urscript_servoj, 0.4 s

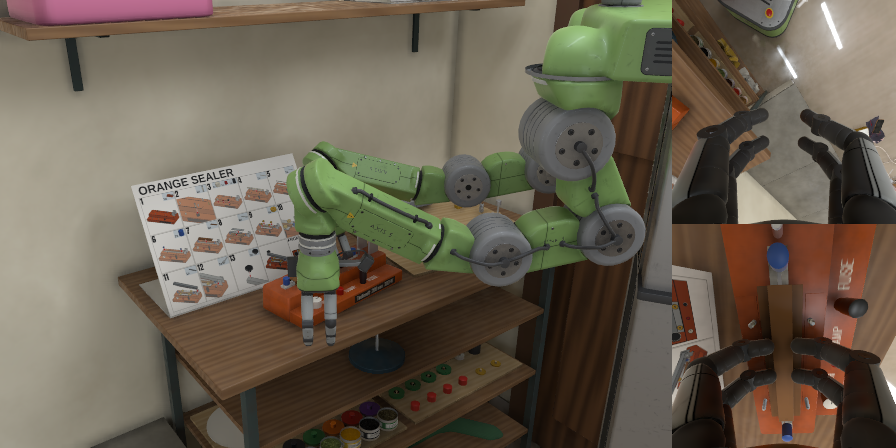R joints -21 19 47 38 133 131 -3, 574 -3 63, 0 0 -100, -92 38 0, 15, tips 18 -17 130, 18 15 130, -18 15 130, -18 -16 130. L joints 25 -28 94 52 108 162 18, 423 360 144, 0 0 -100, -43 90 0, 35, tips 18 25 147, 18 -25 147, -18 -25 147, -18 25 147. Torso joints 685. Base. Camera 31 1192 716, 37 -85 -38, -92 -39 -1
servoj([-0.3739, 0.3343, 0.8181, 0.6628, 2.3162, 2.2787, -0.0597]) # right
rq_move(224) # right
set_thumb([0.018, -0.017, 0.130]) # right
set_index([0.018, 0.015, 0.130]) # right
set_middle([-0.018, 0.015, 0.130]) # right
set_ring([-0.018, -0.016, 0.130]) # right
servoj([0.4425, -0.4847, 1.6341, 0.9044, 1.8779, 2.8245, 0.3081]) # left
rq_move(185) # left
set_thumb([0.018, 0.025, 0.147]) # left
set_index([0.018, -0.025, 0.147]) # left
set_middle([-0.018, -0.025, 0.147]) # left
set_ring([-0.018, 0.025, 0.147]) # left
set_torso([0.685])
set_base([0.000, 0.000, 0.0000])

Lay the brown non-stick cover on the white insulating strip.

servoj([-0.3748, 0.3360, 0.8143, 0.6610, 2.3181, 2.2741, -0.0647]) # right
rq_move(221) # right
set_thumb([0.018, -0.018, 0.130]) # right
set_index([0.018, 0.016, 0.130]) # right
set_middle([-0.018, 0.016, 0.130]) # right
set_ring([-0.018, -0.017, 0.131]) # right
rq_move(184) # left
set_thumb([0.018, 0.026, 0.147]) # left
set_index([0.018, -0.026, 0.147]) # left
set_middle([-0.018, -0.026, 0.147]) # left
set_ring([-0.018, 0.026, 0.147]) # left
set_base([0.000, 0.000, -0.0002])
